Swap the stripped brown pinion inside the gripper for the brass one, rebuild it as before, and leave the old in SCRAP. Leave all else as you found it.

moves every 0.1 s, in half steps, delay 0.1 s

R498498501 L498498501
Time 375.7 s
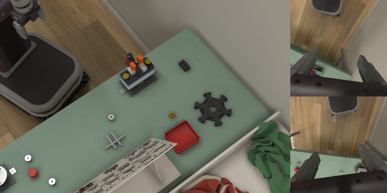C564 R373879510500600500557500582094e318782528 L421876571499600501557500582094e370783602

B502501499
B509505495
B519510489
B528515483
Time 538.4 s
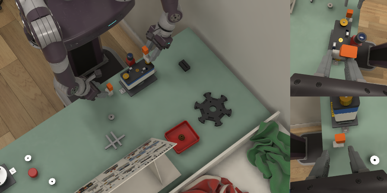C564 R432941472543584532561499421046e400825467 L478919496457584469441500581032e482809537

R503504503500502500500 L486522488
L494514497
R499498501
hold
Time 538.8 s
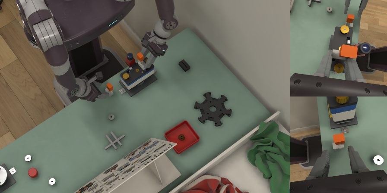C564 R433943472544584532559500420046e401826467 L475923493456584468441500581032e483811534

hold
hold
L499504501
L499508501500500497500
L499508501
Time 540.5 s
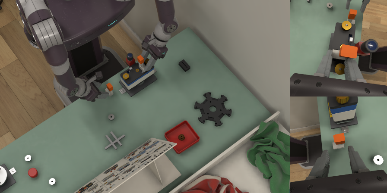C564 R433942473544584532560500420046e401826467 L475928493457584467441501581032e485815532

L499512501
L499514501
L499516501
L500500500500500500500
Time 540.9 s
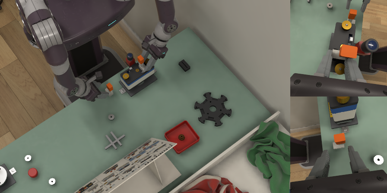C564 R432942473544584532560500420046e401826467 L475928494457584467441501581032e485815532

hold
L500500500501500499500
L499500501
hold
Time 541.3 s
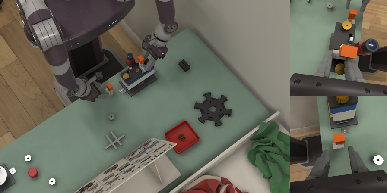C564 R433942473544584532560500420046e400826467 L475928493457584467441501581032e485815532

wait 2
L499498501
hold
L499496501
hold
L499496501
L499496501500500500500
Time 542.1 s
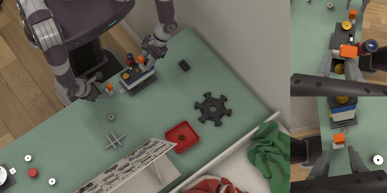C564 R433942472544584532560500420046e400826467 L475928493457584468441501581032e484814532

L499494501
hold
L499498501
hold
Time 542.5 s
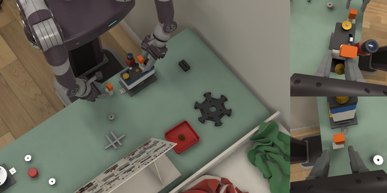C564 R433942472544584532560500420046e400826467 L475928493458585468441501581032e484814532

hold
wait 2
L500498503500500500500
R500500503 L500498503500500500514
R503506503500496500500
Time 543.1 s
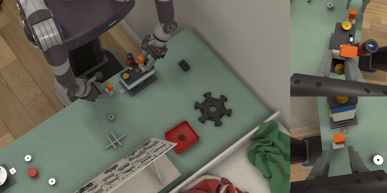C564 R433942472544584532560500420046e401826467 L475928493457584468441501581037e484814532

R505514506500494500500 L500496503
R511524509500492500500 L505488506
R514532512500492500500 L512476510
R514532512 L519458518
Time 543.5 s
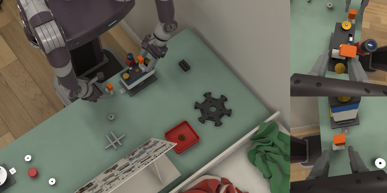C564 R435947474542584535563500423046e404831466 L476926494457584468441501581046e484813534

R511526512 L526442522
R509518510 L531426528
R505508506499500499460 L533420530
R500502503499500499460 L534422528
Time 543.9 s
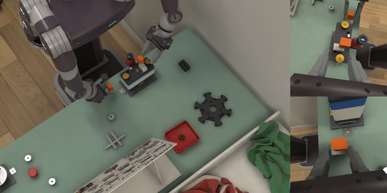C564 R437952476541584535564500423046e407835465 L482914499457584467441502581046e481804544

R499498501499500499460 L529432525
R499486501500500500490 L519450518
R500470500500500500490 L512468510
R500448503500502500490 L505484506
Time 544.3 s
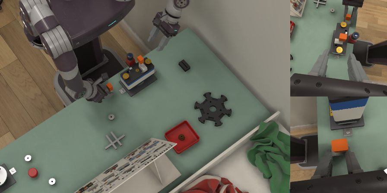C564 R437950476542584535564500424032e406832467 L488901503457584467441501581046e478799550

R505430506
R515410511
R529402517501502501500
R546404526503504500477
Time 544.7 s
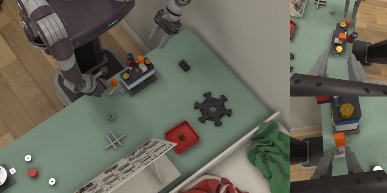C564 R439935477542584533563499423022e404817476 L488900503457584468441501581046e478799550

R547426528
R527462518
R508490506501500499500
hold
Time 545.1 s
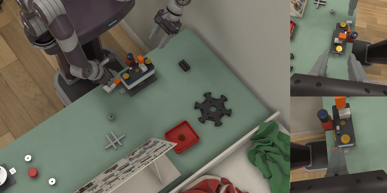C564 R447923481543584533562500421000e404810483 L488900503457584468441501581046e478799550

hold
R490508498499498501540
R480520493497496503540
R467540487494492505540
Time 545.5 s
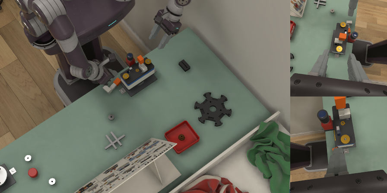C564 R446924480542584533562500422022e404812481 L488900503457584468441501581046e478799550

R454558482491486508513
R453572484491484511500
R459572488491484511500
R475558496493488507500
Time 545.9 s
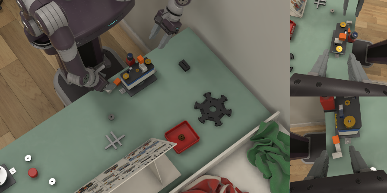C564 R437937477534588533570500428050e406820473 L488900503457584468441501581046e478799550

R490538501494494505500
R498518504
hold
R499498501499500499500
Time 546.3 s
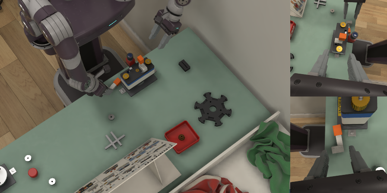C564 R435944477529590532573500431050e408824472 L488900503457584468441501581046e478799550

hold
hold
R501510504
R502524509
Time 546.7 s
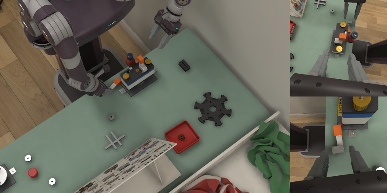C564 R435944477530590531573500431050e408825472 L488900503457584468441501581046e478799550

R505534512
R506536513
R505530512
R504518507500500500460
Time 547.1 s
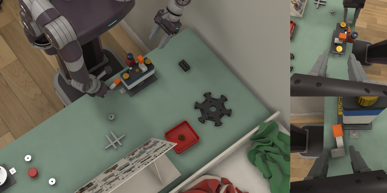C564 R436952479530590532573500432050e411832471 L488900503457584468441501581046e478799550

R501506504500500500460
R500500503499500499460
hold
hold
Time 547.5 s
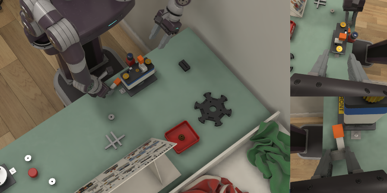C564 R437953480530590532573500432032e411833471 L488900503457584468441501581046e478799550

R499488501
R497476500
R493462495
R485456487501502501500
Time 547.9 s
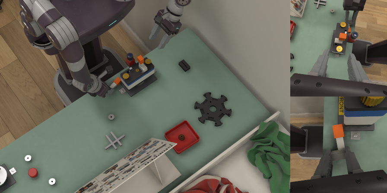C564 R437950480530590531573499431032e410829472 L488900503457584468441501581046e478799550

R469460469500506503500
R454468453498508504500
R445474439497512506500
R441482432497514506500
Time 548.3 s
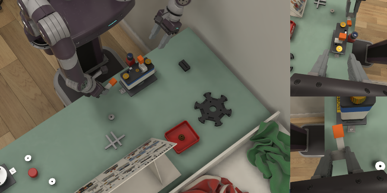C564 R430942472531591529569500428032e402822469 L488900503457584468441501581046e478799550

R440490431495514507500
R444498429495514507500
R448506428495514507500
R455516430497514506500
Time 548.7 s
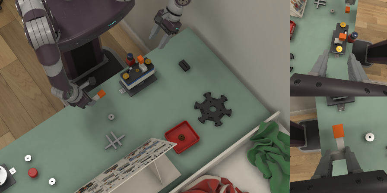C564 R418941457530592524562500421032e393821463 L488900503457584468441501581046e478799550

R471532445498512504500
R486544461497508503500
R494546478
R498540491497502500500
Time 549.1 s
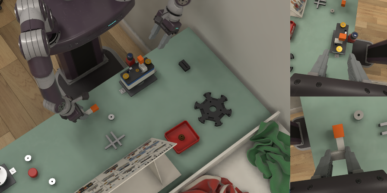C564 R413948447529593521556501417032e391828456 L488900503457584468441501581046e478799550

R500530500
R499518501499502501514
R499508501
hold
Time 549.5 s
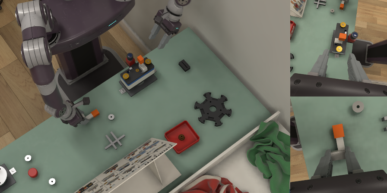C564 R413954447529594520555501417046e391832454 L488900503457584468441501581046e478799550

hold
R499496501
R497488500
R492478497
R487466495501500501500
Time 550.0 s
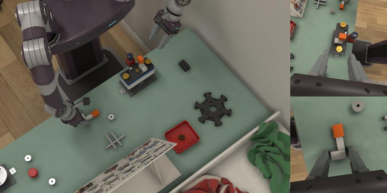C564 R412952446529594520555500417046e391830455 L488900503457584468441501581046e478799550

R486460497504498507504
R493464504509496522500
R499476514514494539500
R506486519509492554500
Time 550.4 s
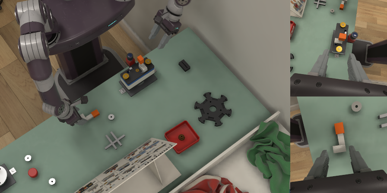C564 R410945446520595524556509418050e395824456 L488900503457584468441501581046e478799550

R508490517497490562500
R508492515481490563500
R509494510468492559500
R514496506454490550500
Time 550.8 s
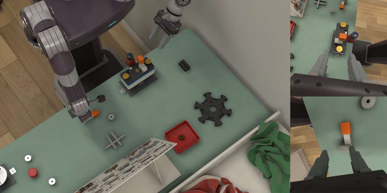C564 R412943449478596520552529420050e413824463 L488900503457584468441501581046e478799550

R517498504446488539500
R518500502444488524500
R517502501450490513500
R511506498463492507500
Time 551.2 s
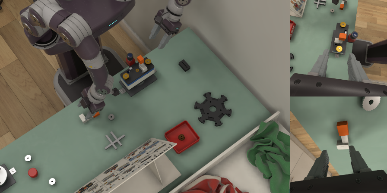C564 R416943450455588484552512416050e426827475 L488900503457584468441501581046e478799550

R504508496476494500500
R499504499487496498500
hold
hold
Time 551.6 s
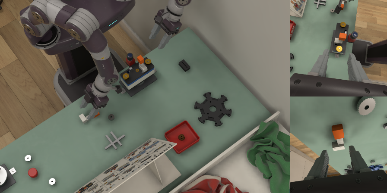C564 R417945449455584470555500417050e428829479 L488900503457584468441501581046e478799550

R499500501
R499502501
R494510500
R492522497
